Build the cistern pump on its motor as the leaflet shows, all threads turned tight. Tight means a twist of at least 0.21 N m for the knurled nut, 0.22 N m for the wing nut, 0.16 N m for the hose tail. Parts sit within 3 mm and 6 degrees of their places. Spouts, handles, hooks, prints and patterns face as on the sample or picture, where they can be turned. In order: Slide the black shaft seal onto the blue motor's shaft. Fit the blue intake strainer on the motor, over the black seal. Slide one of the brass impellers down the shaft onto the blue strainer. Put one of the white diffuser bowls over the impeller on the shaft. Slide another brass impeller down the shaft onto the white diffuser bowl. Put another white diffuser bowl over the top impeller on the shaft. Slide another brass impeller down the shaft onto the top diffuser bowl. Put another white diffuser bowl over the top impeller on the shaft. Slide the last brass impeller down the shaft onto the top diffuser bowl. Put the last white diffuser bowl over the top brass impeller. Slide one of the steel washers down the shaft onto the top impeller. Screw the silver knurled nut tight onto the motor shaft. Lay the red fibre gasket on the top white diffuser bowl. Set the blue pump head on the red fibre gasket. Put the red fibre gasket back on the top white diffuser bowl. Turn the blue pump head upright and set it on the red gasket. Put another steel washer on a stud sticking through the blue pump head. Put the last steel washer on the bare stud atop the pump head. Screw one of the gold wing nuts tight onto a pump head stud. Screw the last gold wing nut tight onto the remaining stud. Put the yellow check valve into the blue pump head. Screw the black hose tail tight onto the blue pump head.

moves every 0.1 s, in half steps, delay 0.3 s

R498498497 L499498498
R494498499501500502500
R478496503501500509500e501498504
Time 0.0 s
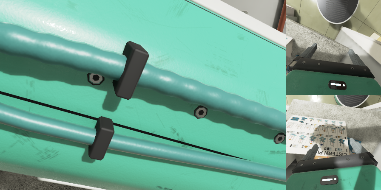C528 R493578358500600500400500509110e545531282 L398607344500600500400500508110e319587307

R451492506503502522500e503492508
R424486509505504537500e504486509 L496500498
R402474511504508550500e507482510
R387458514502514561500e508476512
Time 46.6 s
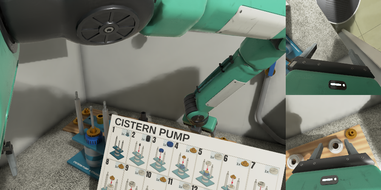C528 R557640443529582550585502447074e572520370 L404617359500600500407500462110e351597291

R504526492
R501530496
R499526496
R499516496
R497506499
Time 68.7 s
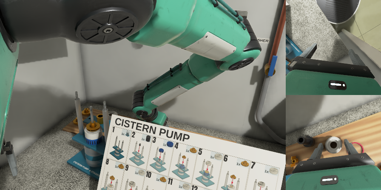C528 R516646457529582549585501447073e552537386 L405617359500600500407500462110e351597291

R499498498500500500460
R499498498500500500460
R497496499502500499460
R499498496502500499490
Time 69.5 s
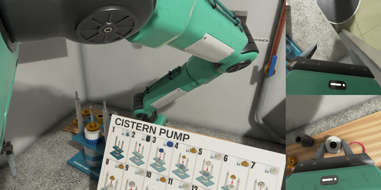C528 R516648457530582549585502447056e551539386 L405617359500600500407500462110e351597291

R494436494
R480428486
R468426475500498500500e516466499
R452424464
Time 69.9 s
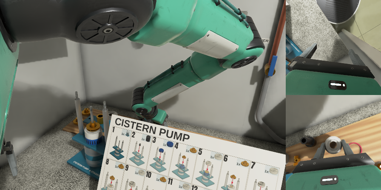C528 R515641457530582549585502447056e554536386 L405617359500600500407500462110e351597291

R443424456500498500500
R439424451499498498500
R440424453499498498500
R437426452500498500500
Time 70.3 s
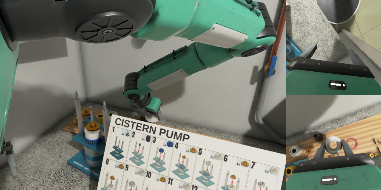C528 R508625451529582550585502448056e558529385 L405617359500600500407500462110e351596291

R436428450500498500500
R434430451500496500500
R434432449
R431434447500498500500e472498529
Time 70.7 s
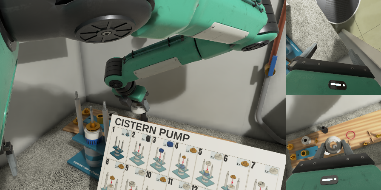C528 R495609441528582550586501449056e559525385 L404617359500600500407500462110e351596291

R431436446500498500500
R428440444499496498500
R428442444
R433448447500498500500
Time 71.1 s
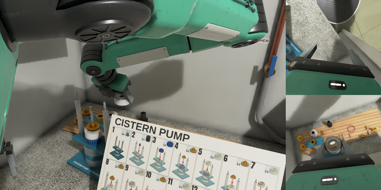C528 R479594429527582551587501452056e554525391 L405617359500600500407500462110e351597291

R441458450500498500500
R453478461
R465500472
R480522484500498500500
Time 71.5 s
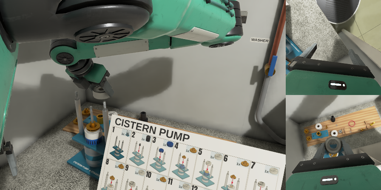C528 R467584419526582551588501453056e546527396 L404617359500600500407500462110e351597291

R490536491
R496532493
R499520496
R499508498
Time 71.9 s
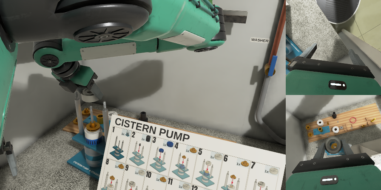C528 R461586414526582552589501454056e538531400 L404617359500600500407500462110e351597291

hold
hold
hold
R496504495
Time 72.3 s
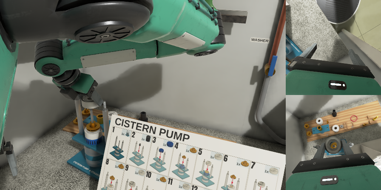C528 R461590414526582552589501454056e537534399 L405617359500600500407500462110e351597291

R494514496
R494530496
R497544497
R499556498
R499562498e492518496
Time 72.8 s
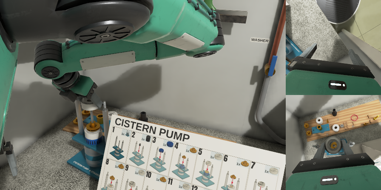C528 R460592414526582552589501454056e537534399 L405617359500600500407500462110e351597291

R499560496
R497552497
R499538496
R499524498
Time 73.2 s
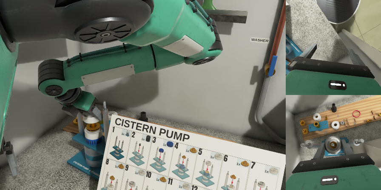C528 R460605414526582552589501454056e535539398 L405617359500600500407500462110e351597291

R499516496
R499510496
R499504498
hold
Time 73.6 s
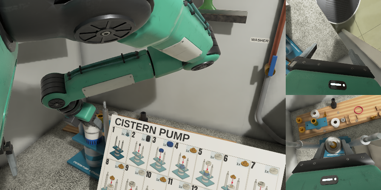C528 R460613414526582552589501454056e534542397 L405617359500600500407500462110e351596291

hold
R499500498500500500510
R499500498500500500509
hold
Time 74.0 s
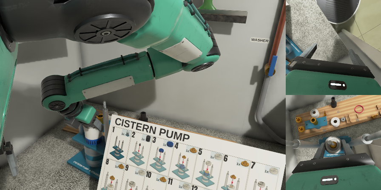C528 R460613414525582552589501454056e534543397 L405617359500600500407500462110e351596291

R499498498
R499490498
R499478498
R499456498
R499430496
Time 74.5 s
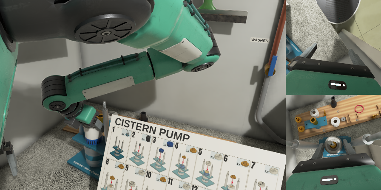C528 R460614414525582551589501454065e534543397 L404617359500600500407500462110e351596291

R497410497
R497396499
R497392499
R497396499
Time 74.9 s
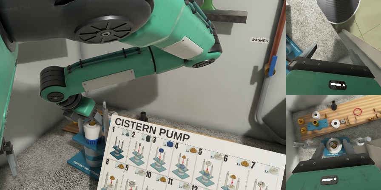C528 R460603414525582552589501455065e536538398 L405617359500600500407500462110e351596291

R497412503500498500500e501458515
R496436512500496500500
R491464524500494500500
R485494537500490500500
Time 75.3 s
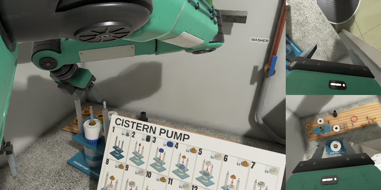C528 R460583414525582552589501455065e537532400 L405617359500600500407500462110e351596291

R480520553502486499500
R476542567502480499500
R473556577500478500469
R470562580500476500500
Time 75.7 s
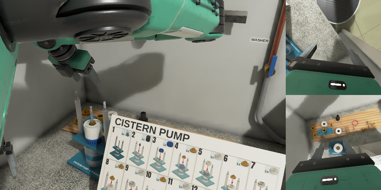C528 R458575419523582553591501459065e537526402 L405617359500600500407500462110e351596291

R469562582502476499500
R469562582502476499500
R469562582501476502500
R469562582501474502500
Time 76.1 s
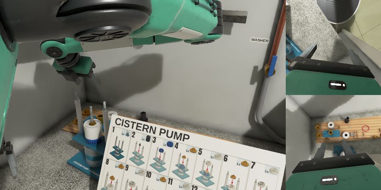C528 R452586436515582555596501473044e536528402 L405617359500600500407500462110e351596291

R471562582501474502500
R470562580502476499500e460514514
R469562582502476499500
R468562581501476502500
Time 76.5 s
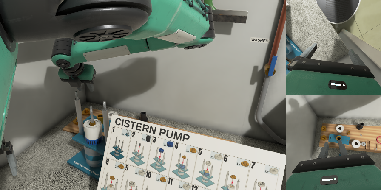C528 R446599454505582558600501490034e531531404 L404617359500600500407500462110e351596291

R470564578501476502500
R470562580503474501500
R470560578501476502500
R472562573500478500500
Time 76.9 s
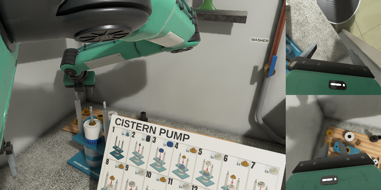C528 R440613472495582558600500508034e522534406 L404617359500600500407500462110e351597291

R477562556502482499500
R484562535502488499500
R491556518501492502500
R496542506
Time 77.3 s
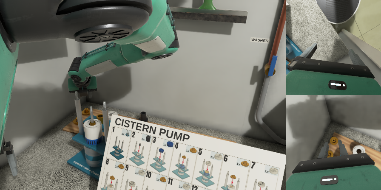C528 R433626490485581556597501525034e508540408 L405617359500600500407500462110e351597291

R499526498
hold
R499500496
hold
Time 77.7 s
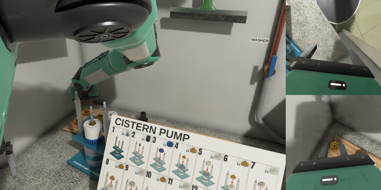C528 R431638496481581555595501531034e498546407 L404617359500600500407500462110e351597291

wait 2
R501502496
R500510494499500498500
R500518494
R500522494
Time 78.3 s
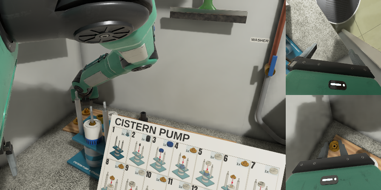C528 R431639496481581556595501531034e497547407 L404617359500600500407500462110e351597291

R501518496
R499510496
hold
hold
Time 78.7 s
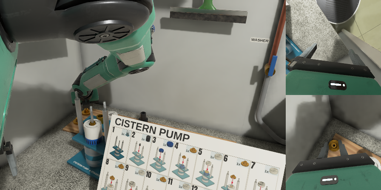C528 R431643495482581555595500531034e494549406 L404617359500600500407500462110e351597291

R501496497500500500466
hold
hold
R499496496
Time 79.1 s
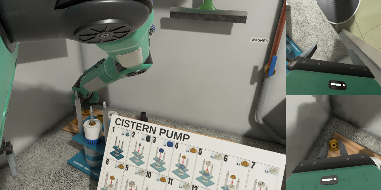C528 R431645495482581555595500531034e493550405 L404617359500600500407500462110e351597291

R499494496
R499484496
R499470498
R502450495
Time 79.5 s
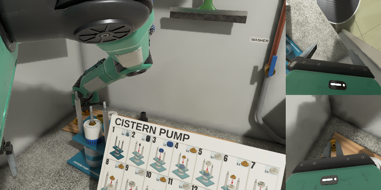C528 R431645495482581555595500531016e493550405 L404617359500600500407500462110e351597291

R504434488500502500500
R517430475500506500500e557460512
R527434461500512500500e565462505
R539440442500516500500
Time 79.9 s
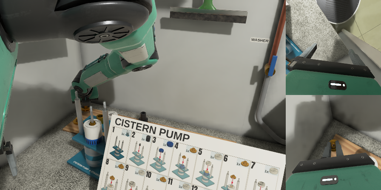C528 R432638495482581555595500531016e497547407 L404617359500600500407500462110e351597291

R548440431500518500500
R553440425500520500500
R552440423500522500500
R549442420499522498500
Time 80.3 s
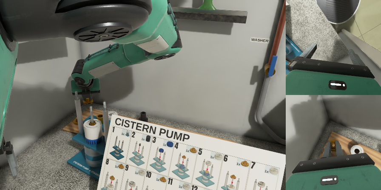C528 R440623483488581557598501520016e517538407 L405617359500600500407500462110e351596291

R546442419499522498500
R541442416500522500500
R536440414500522500500
R529440412499522498500
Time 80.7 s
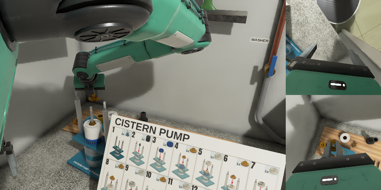C528 R449612469496581558600501506016e530534403 L405617359500600500407500462110e351596291

R520440411499520498500e525480492
R513442407499520498500
R508442406497522499500
R506442405498522501500
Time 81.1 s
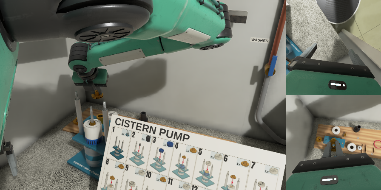C528 R457600451505581558600501491016e540529399 L405617359500600500407500462110e351596291

R504444406500522500500
R503448410499520498500
R502456419497518499500
R500478437497514499500
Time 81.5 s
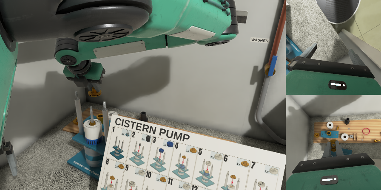C528 R459588432513581557597501476016e543527398 L404617359500600500407500462110e351596291

R498500452499510498500
R498524469499506498500
R499536484500504500500
R499532492
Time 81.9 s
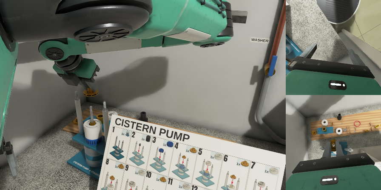C528 R460581417520582554594501465016e541528399 L404617359500600500407500462110e351596291

R500520494
R499510496
hold
hold
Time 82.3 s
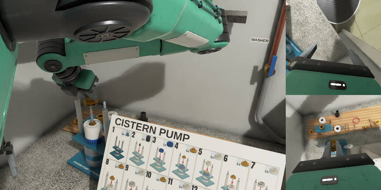C528 R460587414521582554593501462016e539532399 L405617359500600500407500462110e351596291

hold
R497500497
R497506497
R497508497
R499508498
R499508498e497496503
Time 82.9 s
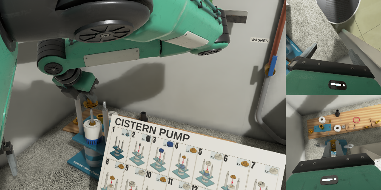C528 R460589414521582554593501462016e539533398 L405617359500600500407500462110e351596291

R499506496
hold
hold
hold
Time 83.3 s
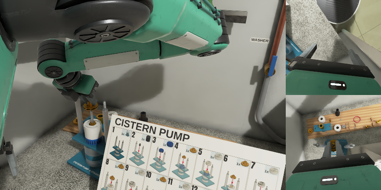C528 R460591414521582554593501462016e539533398 L405617359500600500407500462110e351596291

R499510498
R499522498
R499540496
R499552496
